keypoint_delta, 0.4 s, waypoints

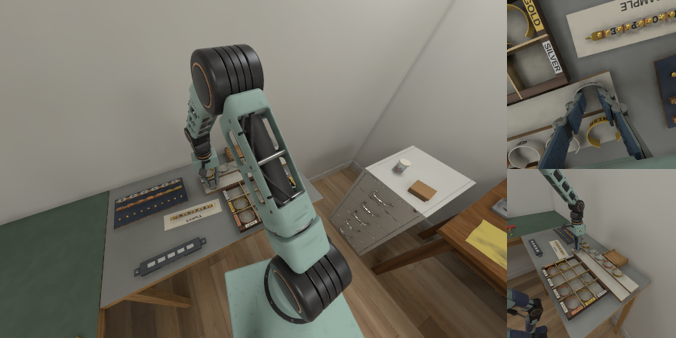R -194 640 478, 1 100 0, -93 0 -38, 34. Camera 683, 0 75 66, 100 0 0

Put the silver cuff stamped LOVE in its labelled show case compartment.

R500491500496500498504500502
